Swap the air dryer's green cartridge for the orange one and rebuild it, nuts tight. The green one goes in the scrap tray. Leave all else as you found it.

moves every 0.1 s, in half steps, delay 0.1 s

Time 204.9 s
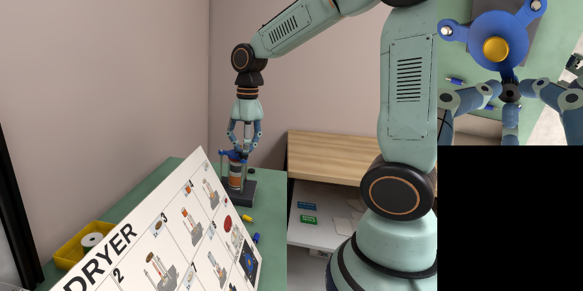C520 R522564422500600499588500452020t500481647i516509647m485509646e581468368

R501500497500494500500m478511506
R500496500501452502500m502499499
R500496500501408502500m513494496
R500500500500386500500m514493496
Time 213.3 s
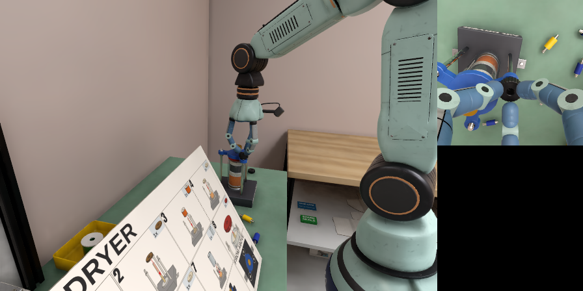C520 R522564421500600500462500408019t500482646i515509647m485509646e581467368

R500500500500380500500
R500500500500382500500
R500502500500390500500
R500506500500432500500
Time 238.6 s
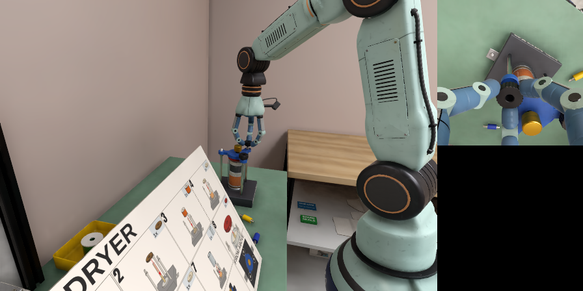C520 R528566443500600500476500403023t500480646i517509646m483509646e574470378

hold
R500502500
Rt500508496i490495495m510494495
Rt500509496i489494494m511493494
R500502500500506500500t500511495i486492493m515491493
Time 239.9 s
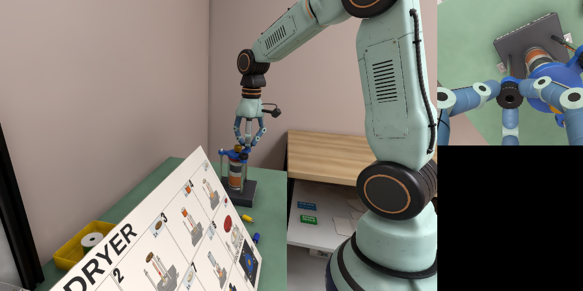C520 R527567443499600500405499469022t500480645i517509646m484510646e574470378

Rt500497500i503501500m497501500
Ri502501500m498501500
hold
R500498500t500501500
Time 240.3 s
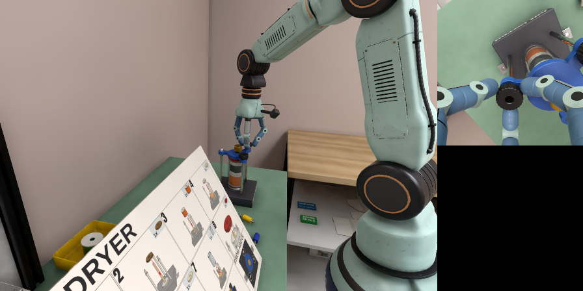C520 R527568443499600500404499472028t500477646i520510646m482511646e574470378

R500490500t500500501i501501500m498501500
R501484502t500499501i501502501
R501482502m498501500
R500484500499492498500t500504500i496499500m504497500
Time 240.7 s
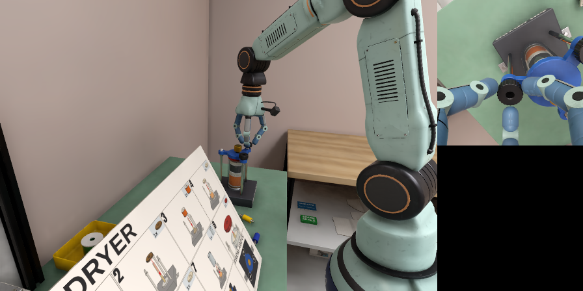C520 R528565443499600500404499472031t500477646i521511647m480512646e574470377

R500492500499454498500m504497500
R500498500500414500500t500504500i496498500
R500500500500394500500t500506498i492496497m507496497
R500500500500392500500t500501500i499500500m501500500
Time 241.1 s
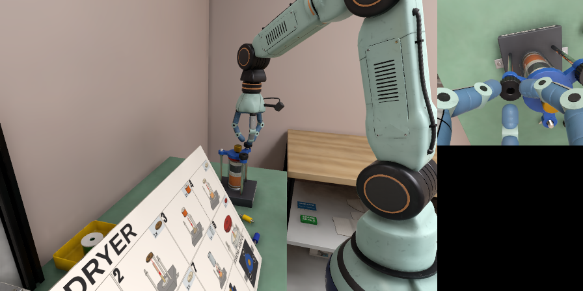C520 R528564443500600500432500427019t500483646i515509646m485509646e574470377

R500500500500390500500t500507497i492495496m509495496
R500500500498390501500t500498501i502501501m498501501
R500500500498390501500i503501502
R500502500500398500500
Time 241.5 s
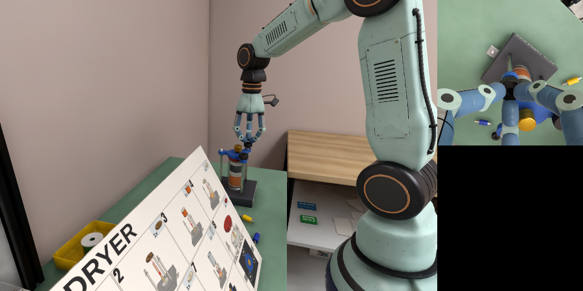C520 R528564443500600499508499400016t500483646i513508645m487508645e574470377

R500508500500436500500
R500512500500486500500
R500508500500546500500
R500506500500594500500m499500501
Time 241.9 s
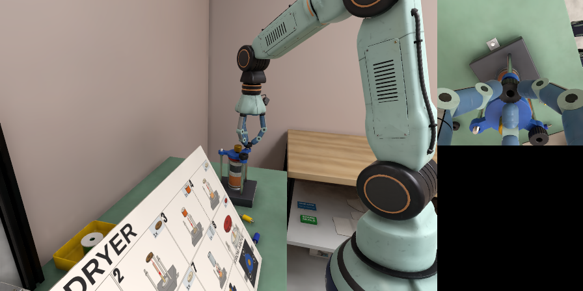C520 R528565443500600499521499402019t500482646i516508646m485509646e574470378

R501506502502614499500
R500506500502620499500i500502500
R500506500500622500500
R500506500500622500500m498499501
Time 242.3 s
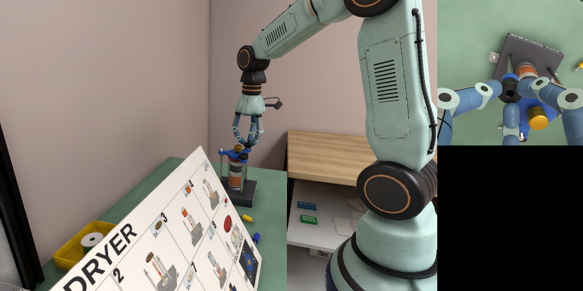C520 R528565443500600500448500415019t500482646i516508646m486510646e574470377

R501506502500620500500i500502501m497499502
R500506500500622500500
R500506500499622498500
R500504500499620498500m497499501
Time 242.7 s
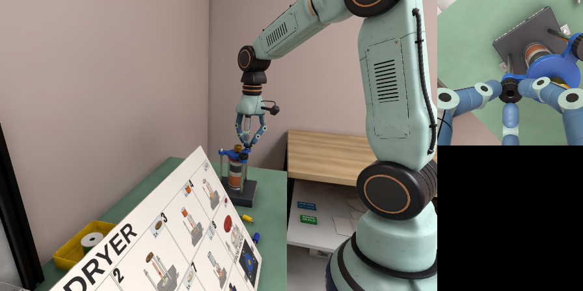C520 R528565443499600500401499487021t500482646i516509647m485509647e574470377

R500504500500622500500
R500504500500620500500i499502500
R500504500500620500500m500499500
R500504500500622500500
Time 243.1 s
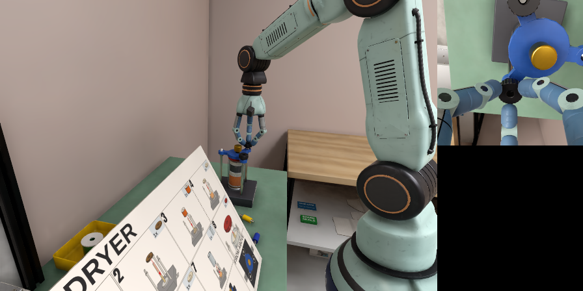C520 R528565443499600500436500577022t500482646i516509647m482509648e574470377

R500504500500622500500
R501504502500620500500i499502500m501499499
R501504502499620498500m502499499
R500504500499622498500i498502500
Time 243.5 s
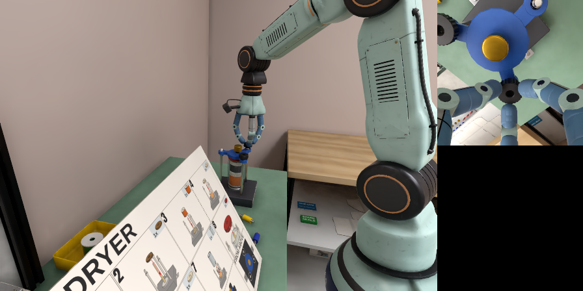C520 R528565443500600500520501598022t500481647i516509647m483509647e574470378

R500504500502622499500t500501500
R500504500502620499500m502499499
R500504500500620500500t500501501
R501504502500620500500m503499499
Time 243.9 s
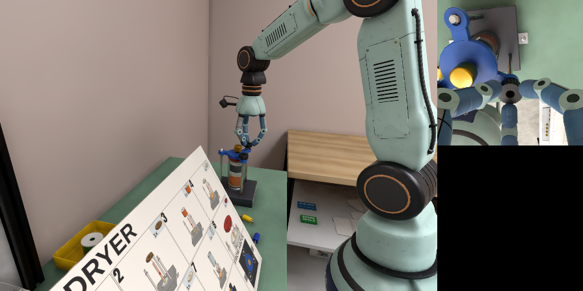C520 R528565443500600500589501546022t500482647i516510647m483509647e574470378

R501504502500620500500i498500500
R500504500502622499500t500501500
R500504500502622499500
R501504502500614500500m504499498
